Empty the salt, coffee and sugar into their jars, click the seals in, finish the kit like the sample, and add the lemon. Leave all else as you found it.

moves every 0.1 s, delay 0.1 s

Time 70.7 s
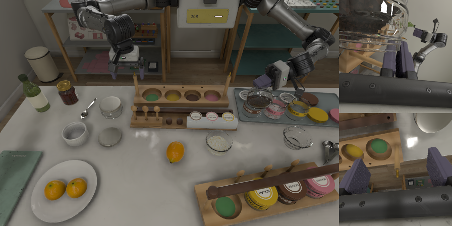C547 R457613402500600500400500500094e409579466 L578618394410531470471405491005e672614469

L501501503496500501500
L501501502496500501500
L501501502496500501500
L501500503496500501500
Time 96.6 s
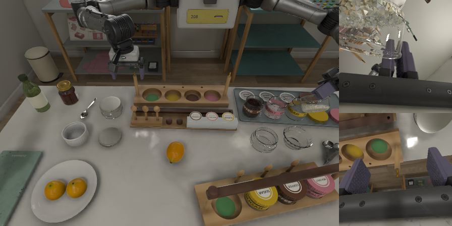C547 R457613402500600500400500500094e409579466 L627616378418536456499421438008e685594478

hold
L501500503496500500500
L501500506493500500500
L501500508492500501500
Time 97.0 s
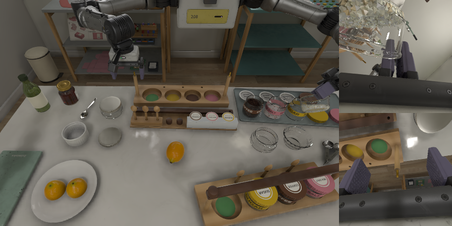C547 R457613402500600500400500500094e409579466 L627616379418534455499419441008e685594479

L500500507492500501500
L500500505493500500500
L500500504494500500500
L500500504495500500500
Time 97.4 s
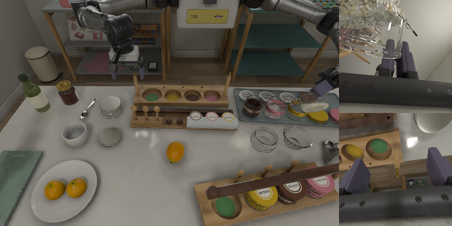C547 R457613402500600500400500500094e409579466 L627617382418529451499413451008e687596483

L500500504495500500500e501507506
L500500503496500500500e500509505
L500500503496500500500e500508504
L500499503496500500500e500506503
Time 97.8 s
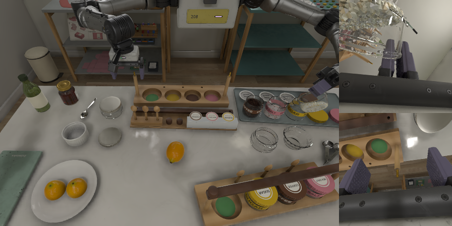C547 R457613402500600500400500500094e409579466 L627617383418525449499410456008e687598485

L500500503497500500500e500505503
L500500502497500500500e500506504
L500500502496500500500
L500500502496500501500
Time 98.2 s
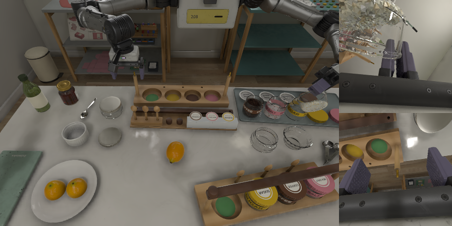C547 R457613402500600500400500500094e409579466 L627617385418523448499408461008e687601487

L500500502497500501500e499507503
L500499502497500500500e499507503
L500500502497500500500e499507503
L500499502497500500500e499507503
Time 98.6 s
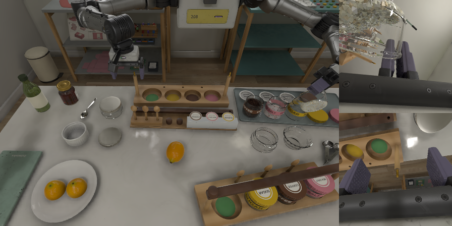C547 R457613402500600500400500500094e409579466 L627617386418520447499406466008e687603489

L500500502497500500500e499507503
L500500502496500500500e499506503
L501500502496500500500e499507504
L501500502497500500500e499507504
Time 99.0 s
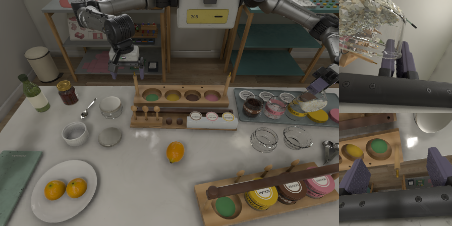C547 R457613402500600500400500500094e409579466 L627617387417517446500405470008e687606490

L500500502497500500500e499506503
L499499502497500500500e498508503
L500500503497500500500e498509504
L500500503496500500500e498508504
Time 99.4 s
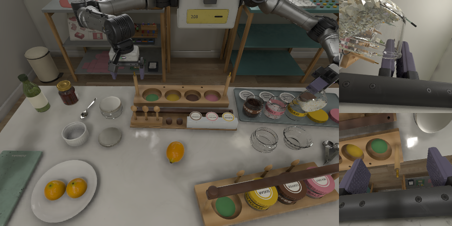C547 R457613402500600500400500500094e409579466 L627617387418515445499403474008e686609492

L500500502496500500500e498507503
L500500502497500500500
L500500502497501500500
L500500502497500500500
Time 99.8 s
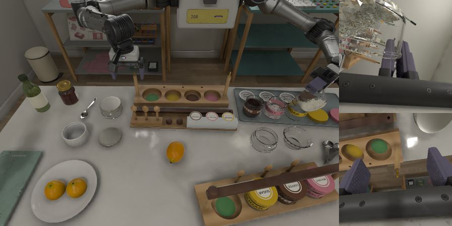C547 R457613402500600500400500500094e409579466 L627617389417512445499402479008e685612493

L500500502497500500500e497509504
L500500502496500500500e496512504
L500501502496500501500e497510504
L500500502497500501500e498507503
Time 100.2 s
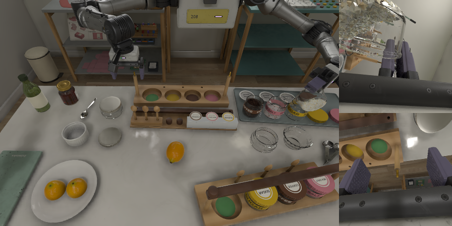C547 R457613402500600500400500500094e409579466 L627618390417509444499401484008e684615495

L500500503497500500500
L500500502497500500500
L500500502497500500500
L500500502496500500500
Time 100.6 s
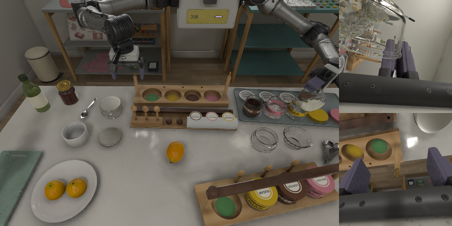C547 R457613402500600500400500500094e409579466 L627618391417507444500401488008e684618496

L500500502496500500500
L500501502497500500500
L500500502497500500500e496508503
Le496507502
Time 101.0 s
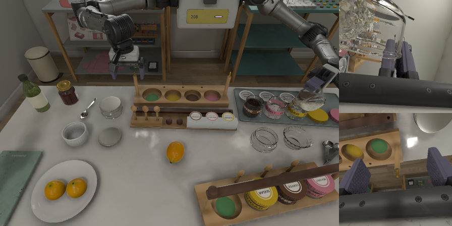C547 R457613402500600500400500500094e409579466 L627618392417504444500400493008e683620497

L500500501
hold
hold
hold
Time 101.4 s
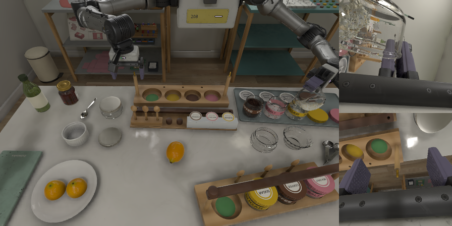C547 R457613402500600500400500500094e409579466 L627618392417504444500400494008e682622498

hold
hold
hold
L500500500498500500500
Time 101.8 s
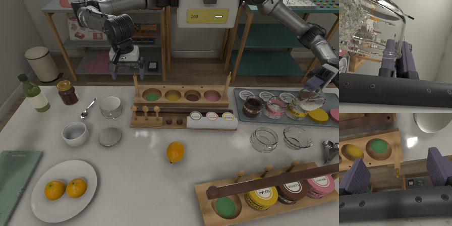C547 R457613402500600500400500500094e409579466 L627618392417504444500400494008e682622498

L500501501497500500500
L500501502497500500500
L500500503497500500500
L500501503497500500500
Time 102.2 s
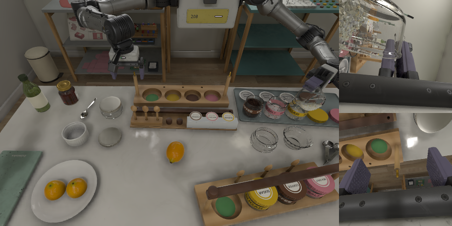C547 R457613402500600500400500500094e409579466 L627619393417502444500400498008e681623499

L500501502497500500500
L500500502497501500500
L500501502497501500500
L500501502497500500500
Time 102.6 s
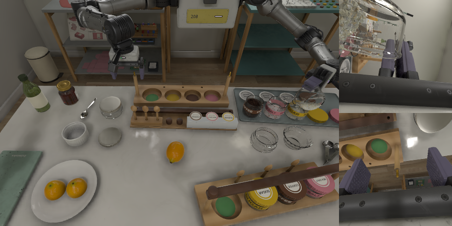C547 R457613402500600500400500500094e409579466 L627619394417499444499400502008e681625500

L500501502497500501500
L500500502496500501500
L500500502496500500500e495510503
L500500502497500500500e494511503
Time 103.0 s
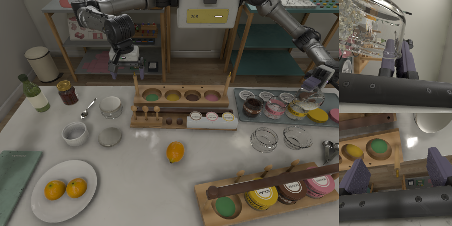C547 R457613402500600500400500500094e409579466 L627619395417496444500400507008e679627501

L500501502497500500500e494510502
L500500502497500500500e495508502
L500500502497500500500
L500500502497500500500
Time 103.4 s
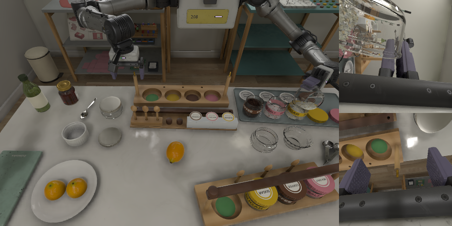C547 R457613402500600500400500500094e409579466 L627620396417494444500401511008e677632502

L500501502497500500500
L500500502497500500500
L500500502497500500500
L500500502496500500500
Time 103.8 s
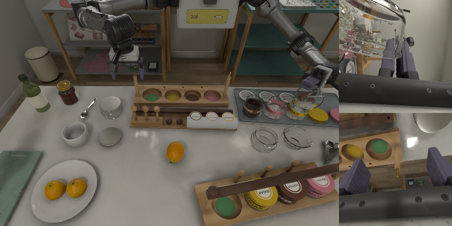C547 R457613402500600500400500500094e409579466 L627620397417491445500401515008e676634503

L500501502496500500500
L500501502497500500500
L500500502497500500500
L500500502497500500500
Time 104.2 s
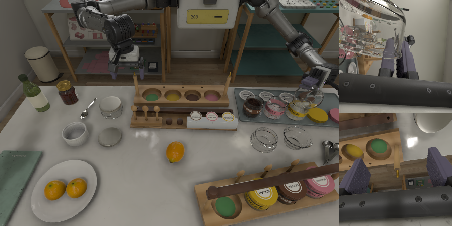C547 R457613402500600500400500500094e409579466 L627620398417489445500402520008e674636503

L500500502497500500500
L500501503496500500500
L500501503496500500500
L500501503496500501500
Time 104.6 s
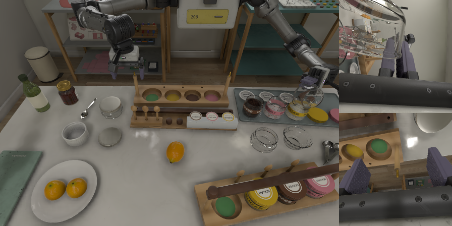C547 R457613402500600500400500500094e409579466 L627621399417486446500403525008e673638504

L500501503495500501500
L500501503495500500500
L500501503495500500500
L500501503495500500500
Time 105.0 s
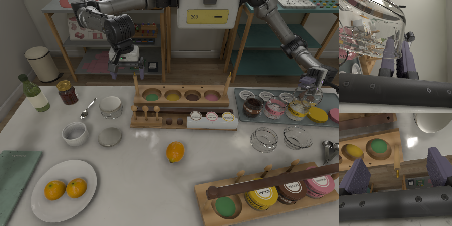C547 R457613402500600500400500500094e409579466 L627621400417482447500405532008e670641505

L500502504494500500500
L500502504494500500500
L500502504494500500500
L500501503495500500500
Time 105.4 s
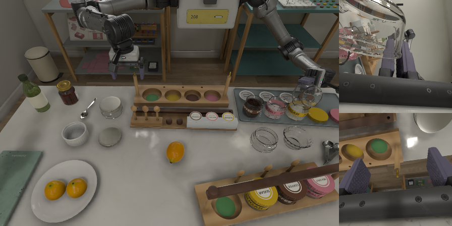C547 R457613402500600500400500500094e409579466 L627622402417478448500408539008e667644506

L500501502496500500500
hold
hold
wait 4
L500495498503500500500
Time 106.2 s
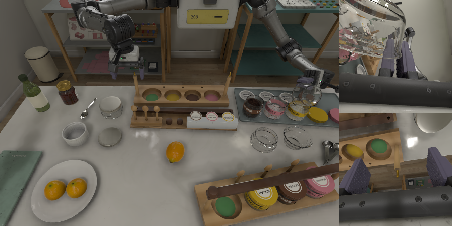C547 R457613402500600500400500500094e409579466 L627623403417476449500410543008e665646507

L500490494508500500500
L500486488515500500500e523473492
L500484484521500500500
L500486481525500499500
